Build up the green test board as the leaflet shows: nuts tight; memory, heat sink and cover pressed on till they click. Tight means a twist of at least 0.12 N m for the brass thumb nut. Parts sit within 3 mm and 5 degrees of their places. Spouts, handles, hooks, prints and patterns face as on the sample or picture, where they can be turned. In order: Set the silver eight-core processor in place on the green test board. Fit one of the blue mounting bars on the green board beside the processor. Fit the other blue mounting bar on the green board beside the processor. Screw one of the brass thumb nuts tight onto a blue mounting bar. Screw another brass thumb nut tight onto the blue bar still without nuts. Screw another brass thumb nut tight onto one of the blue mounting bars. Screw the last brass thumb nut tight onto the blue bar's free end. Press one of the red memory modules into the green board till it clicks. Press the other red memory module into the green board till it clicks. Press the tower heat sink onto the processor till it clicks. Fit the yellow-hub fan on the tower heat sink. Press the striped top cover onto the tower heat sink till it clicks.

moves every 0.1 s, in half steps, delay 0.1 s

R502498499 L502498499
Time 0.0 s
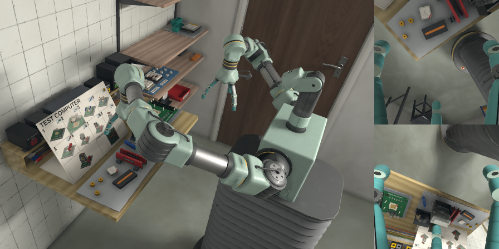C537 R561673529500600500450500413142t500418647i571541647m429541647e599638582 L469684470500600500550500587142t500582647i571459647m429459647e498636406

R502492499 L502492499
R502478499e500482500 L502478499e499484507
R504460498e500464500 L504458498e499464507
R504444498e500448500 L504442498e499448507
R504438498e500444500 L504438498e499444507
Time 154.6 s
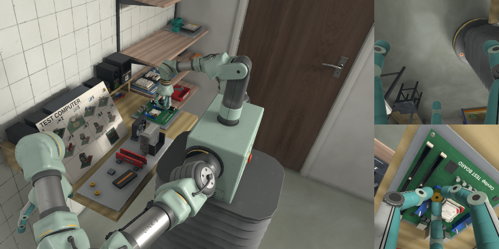C537 R498743606500600500449500414014t500485645i514507645m487507645e560660581 L436679371500600500510500599142t500582647i571459647m429459647e473643316

R504500499500648500500
R504500499500646500500
R504500499500646500500
R503500497498646501500e494502500
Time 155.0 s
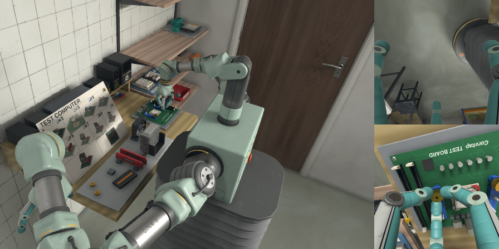C537 R498743607500600501402500480014t500485645i514507645m487507645e560661581 L436679371500600500510500599142t500582647i571459647m429459647e473643316

R503500497498640501500
R501500497500602500500
hold
R501500497500522500500
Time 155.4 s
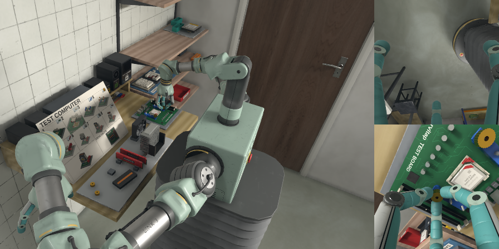C537 R498743607500600500409500541014t500485645i514507645m487507645e560661581 L436679371500600500510500599142t500582647i571459647m429459647e473643316

Rt500506497i492497496m509496496
hold
hold
R502498499
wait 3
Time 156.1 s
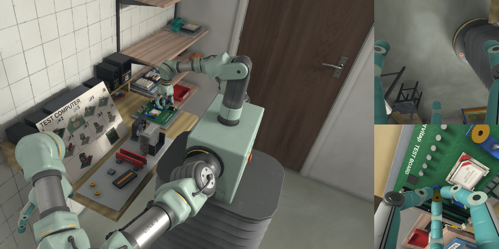C537 R498743607500600500410500544014t500486645i514507645m488508645e560661581 L436679371500600500510500599142t500582647i571459647m429459647e473643316

R502498499500500500500
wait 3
R501498497500496500500t500504498i494497497m506497497
R501500497500486500500t500501499i498499499m502499499
R501498497500448500500t500499500i501500500m499500500
R501498497500406500500
R501496497500374500500m501500500
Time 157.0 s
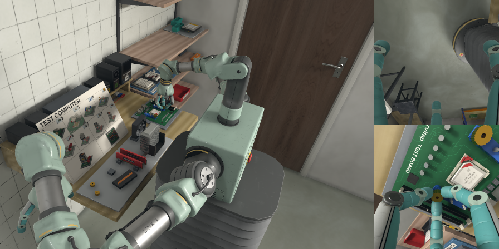C537 R498743607500600500404500530016t500485645i515508645m486508646e560661581 L436679371500600500510500599142t500582647i571459647m429459647e473643316

R501494497500360500500t500501500i499499500
R501494497500354500500
R501496497500354500500
R501496497500352500500m503500499
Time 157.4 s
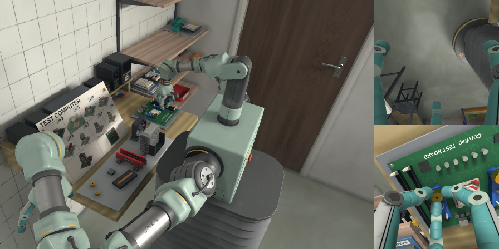C537 R498743606500600500411500454017t500485645i515508646m485508646e560660581 L436679371500600500510500599142t500582647i571459647m429459647e473643316

R501496497500354500500i499499499e487488501
R502496499500352500500m504500498
R502496499500354500500t500502499
R502498499500354500500m505500498
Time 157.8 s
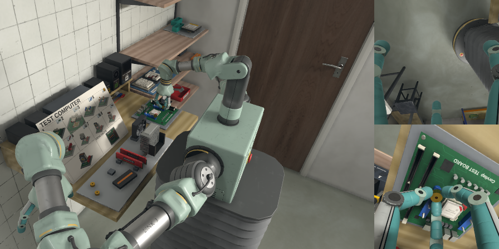C537 R498743606500600500463500407016t500484645i514508645m486508646e560659581 L436679371500600500510500599142t500582647i571459647m429459647e473643316

R502496499500354500500
R501496497500352500500t500502499
R501496497500352500500
R501496497501352502500i499498500
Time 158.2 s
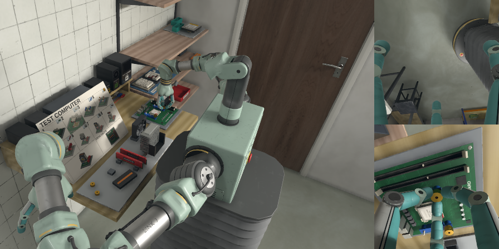C537 R498743606500600500552500415016t500485645i515508645m487509646e559658581 L436679371500600500510500599142t500582647i571459647m429459647e473643315

R502496499501354502500m505498499
R504496499500354500500i499498499m505498498
R502498499500354500500t500503499e489492500
R502498499500352500500i498499499
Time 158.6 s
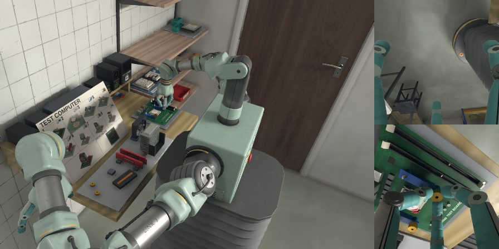C537 R498743606500600500598500480016t500484645i515507645m487509646e559657581 L436679371500600500510500599142t500582647i571459647m429459647e473643315

R502496499500352500500m504498498
R502496499500354500500
R502498499500354500500t500503498i498499499
R502498499501354502500
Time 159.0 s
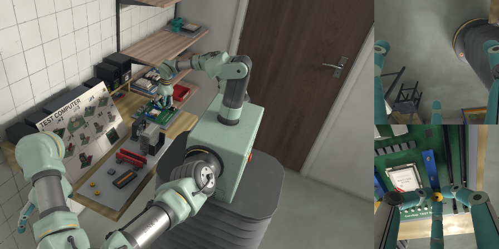C537 R498743606500600500581500559015t500485645i515508645m487509646e558656581 L436679371500600500510500599142t500582647i571459647m429459647e473643315

R502498499501352502500m504497498
R502498499500352500500i498499499
R502498499500352500500e489492498 Le497498503
R502500499500354500500
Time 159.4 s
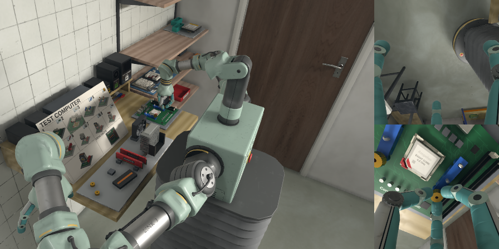C537 R498743606500600500522500598015t500485645i515508645m487508646e558656581 L436679371500600500510500599142t500582647i571459647m429459647e473643315

R502502499500362500500
R502500499500400500500
R502500499500442500500m505498497
hold
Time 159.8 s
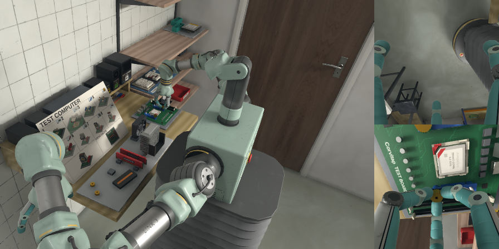C537 R498743606500600500449500586015t500485644i514508645m487508646e558655581 L436679371500600500510500599142t500582647i571459647m429459647e473643316

hold
Ri498498499
Rt500504499m505497498
R502500499500502500500t500499501i498500500m502498500
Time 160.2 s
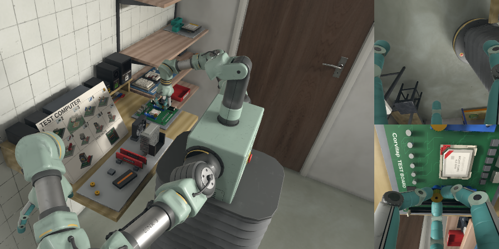C537 R498743606500600500440500580015t500485645i514508645m487508645e558655581 L436679371500600500510500599142t500582647i571459647m429459647e473643316

R502500499500506500500t500502500i495498498m505496498
R502500499500532500500t500505498i491496496m509494495
R502500499500574500500i492496496m509495495
R504500499500612500500i493496497
R504498499500636500500m508495496
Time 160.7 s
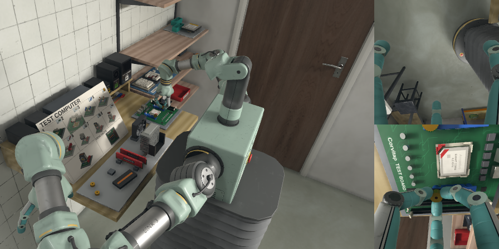C537 R498743607500600500453500588014t500485645i513507645m488508645e557655581 L436679371500600500510500599142t500582647i571459647m429459647e473643316

R502498499500644500500
R502500499500648500500m507494496e496504500
R502500499500648500500
R502500499500648500500
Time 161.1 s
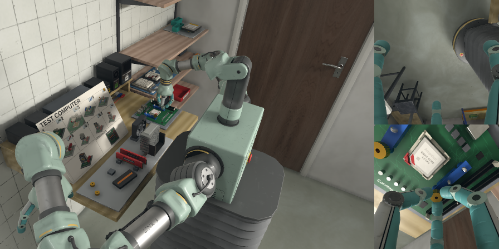C537 R498743607500600500537500593014t500485645i513507645m488508645e558656581 L436679371500600500510500599142t500582647i571459647m429459647e473643316

R502500499500646500500
R502498499500646500500
R502498499500646500500
R502500499500648500500e498502501
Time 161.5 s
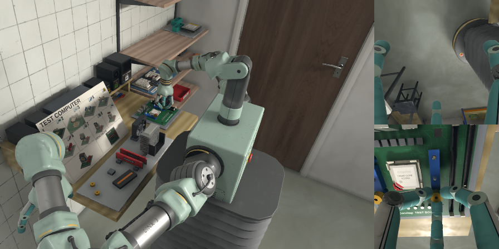C537 R498743606500600500589500545014t500485645i513507645m488508645e558657581 L436679371500600500510500599142t500582647i571459647m429459647e473643315

R502500499500648500500
R502500499500648500500
R502498499500646500500
R502500499500646500500
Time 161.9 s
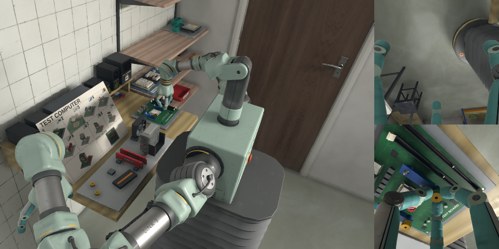C537 R498743606500600500589500455014t500485645i513507645m488508645e559658581 L436679371500600500510500599142t500582647i571459647m429459647e473643316

R502500499500646500500
R502500499500648500500
R502500499500648500500e494502500
R502500499500648500500
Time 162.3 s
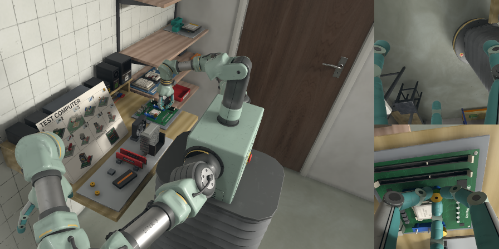C537 R498743606500600500528500404014t500485645i513507645m488508645e559659581 L436679371500600500510500599142t500582647i571459647m429459647e473643316

R502498499500646500500
R502500499500646500500
R502500499500646500500t500506497i494497497m507493496
R502500499500646500500
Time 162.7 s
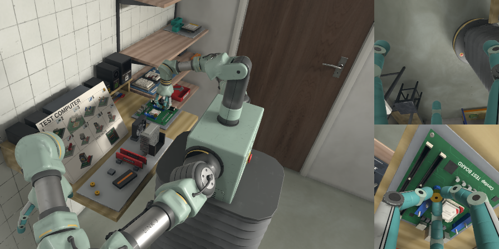C537 R498743606500600500449500414014t500485645i513507645m488508645e560659581 L436679371500600500510500599142t500582647i571459647m429459647e473643316

R502500499500646500500
R502498499498648501500
R504500500498648501500
R504500499500648500500e496502500
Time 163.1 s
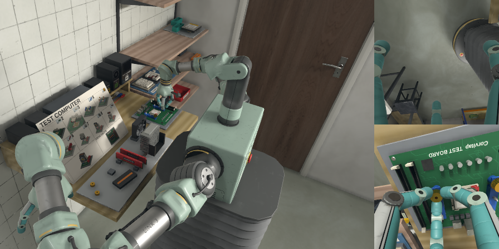C537 R498743606500600500402500479014t500485645i513507645m487507645e560661581 L436679371500600500510500599142t500582647i571459647m429459647e473643316

R504500499500622500500
R502498499500578500500
hold
hold
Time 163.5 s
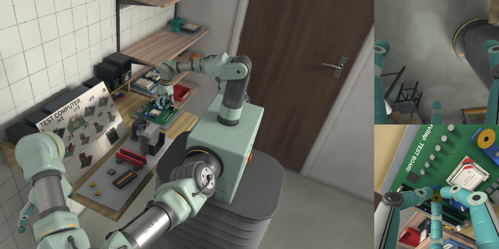C537 R498743606500600500409500541014t500485645i513507645m487507645e560661581 L436679371500600500510500599142t500582647i571459647m429459647e473643316

hold
hold
R502500499500498500500t500504498i495497498m505495497
R502498499500486500500t500501499i498499499m502498499
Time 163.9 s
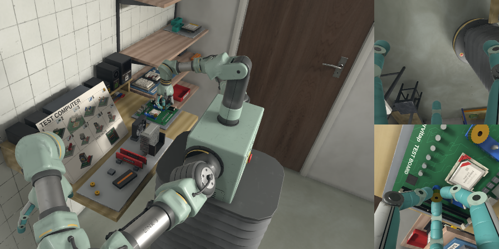C537 R498743606500600500410500543014t500485645i513507645m487507645e560661581 L436679371500600500510500599142t500582647i571459647m429459647e473643316

R504498499500448500500t500501500i499500500m501500500
R504496499500406500500t500501500i499500500m501500500
R504496499500374500500t500501500i500499500m501500500
R502496499500360500500
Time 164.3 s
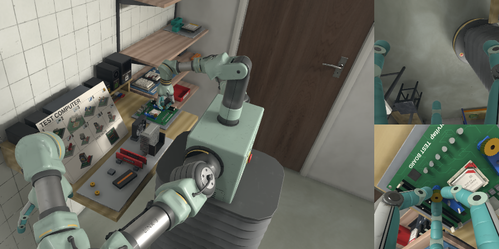C537 R498743606500600500400500503016t500484645i514509646m486508646e560660581 L436679371500600500510500599142t500582647i571459647m429459647e473643316

R502496499500356500500
R502496499500354500500i499498499m502499499
R502496499500354500500
R502496499500354500500
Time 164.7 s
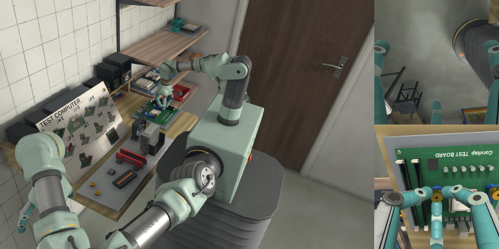C537 R498743606500600500422500437016t500484645i514508646m486508646e560660581 L436679371500600500510500599142t500582647i571459647m429459647e473643316

R502496499501354502500t500502499e494490500
R502496499501354502500i498497499m503498498
R502496499501352502500
R502496499500352500500
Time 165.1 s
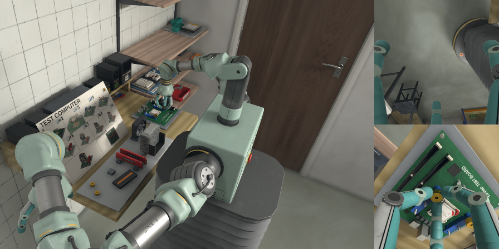C537 R498743606500600500503500400016t500485645i514508645m486508646e560658581 L436679371500600500510500599142t500582647i571459647m429459647e473643316

R502498499500352500500m504498498
R502498499500354500500t500502499
R502496499500354500500i498497498
R502496499501354502500m505498498e491490499 Le495498504
